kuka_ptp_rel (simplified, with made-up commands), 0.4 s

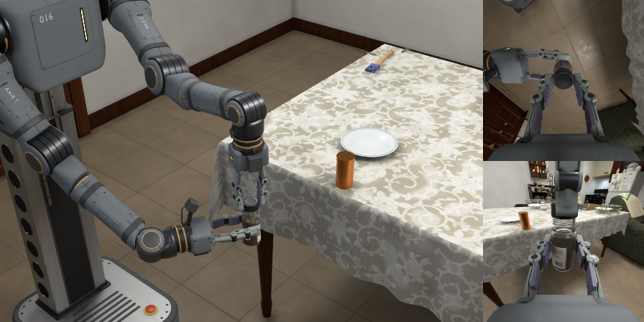R joints 29 -9 35 100 -54 58, 639 72 111, 53 85 0, 85 -53 0, 41. L joints 55 -15 47 -9 -102 162, 642 76 183, 0 0 -100, 47 88 0, 37. Torso joints 756. Camera 1486 -843 1088, -58 61 -54, 74 67 -4

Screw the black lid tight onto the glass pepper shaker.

R: PTP_REL {A1 0.03, A2 0.00, A3 -0.05, A4 0.02, A5 0.00, A6 -0.03}
R: GRIP(32.0)
L: PTP_REL {A1 -0.30, A2 0.07, A3 -0.14, A4 -0.01, A5 0.44, A6 -0.04}
L: GRIP(27.9)
